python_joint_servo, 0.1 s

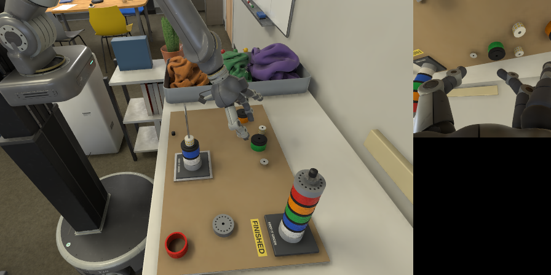R joints 6 40 -10 109 15 2 -95, 685 -185 147, 45 -20 -87, 41 91 0, 68, tips 0 -47 176, 30 124 157, 0 44 178, -30 125 157. Torso joints 843. Base. Camera 520 -766 626, 4 75 -67, 99 -10 -5
arm.servo_j([0.105, 0.698, -0.178, 1.904, 0.268, 0.042, -1.653])
arm.gripper.move(0.068)
arm.move_thumb(0.000, -0.047, 0.176)
arm.move_index(0.030, 0.124, 0.157)
arm.move_middle(0.000, 0.044, 0.178)
arm.move_ring(-0.030, 0.125, 0.157)
torso.move(0.843)
base.move(0.000, 0.000, 0.000)

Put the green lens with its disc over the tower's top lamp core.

arm.servo_j([0.074, 0.816, -0.173, 1.808, 0.282, 0.010, -1.618])
arm.move_index(0.030, 0.124, 0.158)
